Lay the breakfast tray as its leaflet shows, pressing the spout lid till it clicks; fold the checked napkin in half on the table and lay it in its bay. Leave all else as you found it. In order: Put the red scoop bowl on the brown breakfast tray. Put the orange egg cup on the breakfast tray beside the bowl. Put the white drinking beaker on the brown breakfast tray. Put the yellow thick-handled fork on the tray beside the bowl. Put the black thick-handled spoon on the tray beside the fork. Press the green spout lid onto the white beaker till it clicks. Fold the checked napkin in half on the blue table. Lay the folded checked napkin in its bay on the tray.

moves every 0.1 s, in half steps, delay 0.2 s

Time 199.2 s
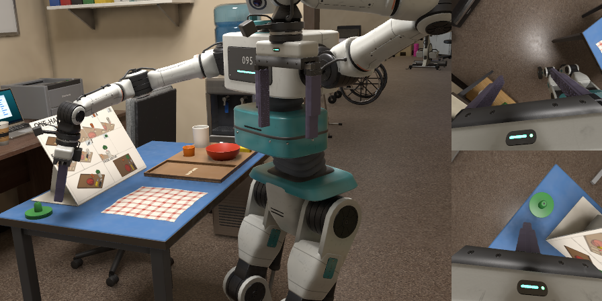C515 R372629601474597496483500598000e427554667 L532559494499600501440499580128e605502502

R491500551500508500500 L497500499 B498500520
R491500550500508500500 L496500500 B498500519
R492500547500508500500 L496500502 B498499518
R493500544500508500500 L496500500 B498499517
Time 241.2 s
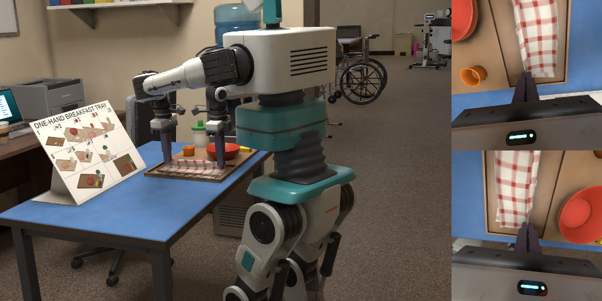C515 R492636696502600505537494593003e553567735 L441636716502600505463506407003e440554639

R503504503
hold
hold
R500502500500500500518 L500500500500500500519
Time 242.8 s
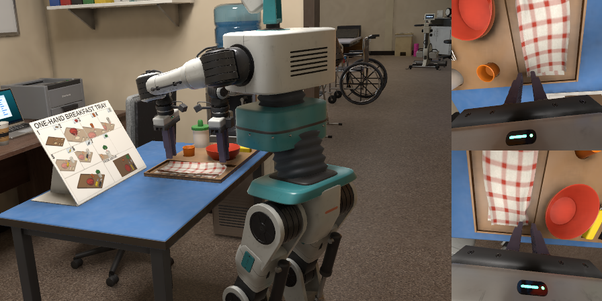C515 R495631702503600509536490593022e555564737 L444632722504599510463511408022e442553641

R505432472494500501500 L507432471494500502500
R507430466494500502522e488462507 L509432466492500501529
R509430464494500502500e484442509 L509430464492500501500
R509430464494500501514e487440510 L507430465493500503514
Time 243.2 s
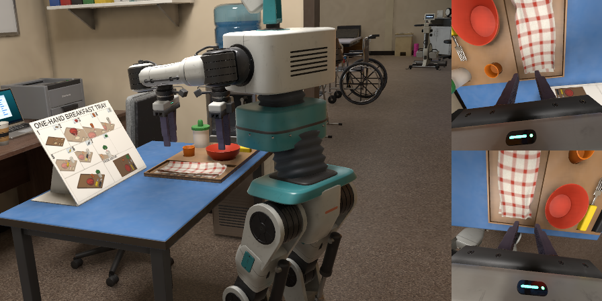C515 R496617697502600506537493593053e553559739 L444617717502600507463507407054e437545638

R507430466492500501500e487438505 L509430466494500502500
R506438469494500501507e492444506 L508438468494500501507
R505452476496500500500e492460501 L505452476494500501500
R504472483496500502500 L503470486
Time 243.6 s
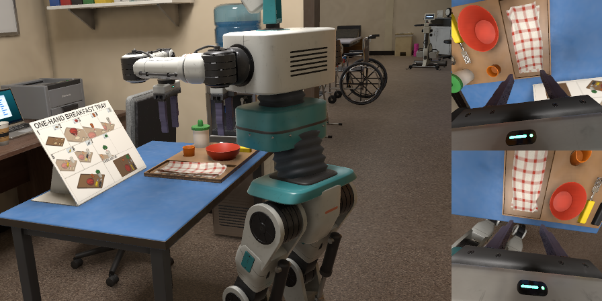C515 R498601689500600502537498593080e550546740 L446601709500600503463503407079e433537634

R501488493
L502498499
hold
L500500500
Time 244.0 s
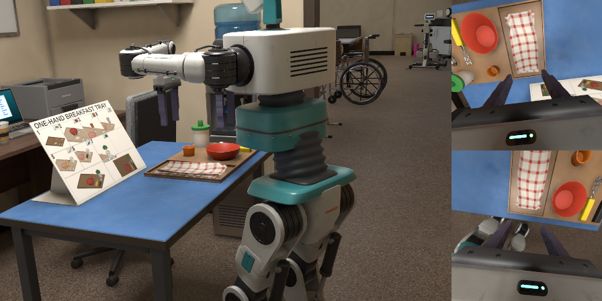C515 R498596686499600500537500593080e549540740 L447596706500600501463500407080e432533632

hold
hold
hold
hold
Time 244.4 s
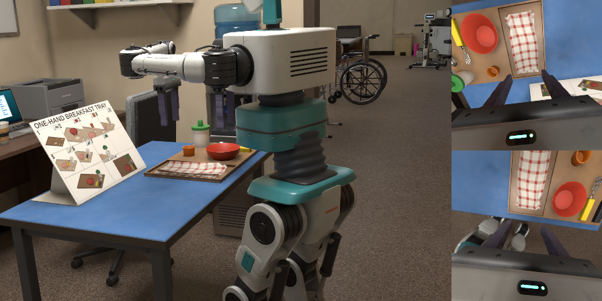C515 R498596686500600500537500593080e549540740 L447596706500600500463500407080e432533632

hold
hold
hold
hold
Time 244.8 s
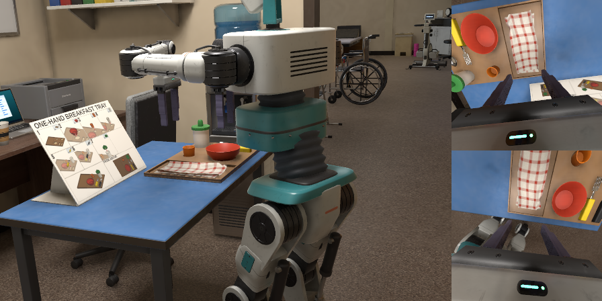C515 R498596686500600500537500593080e549540740 L447596706500600500463500407080e432533632

done
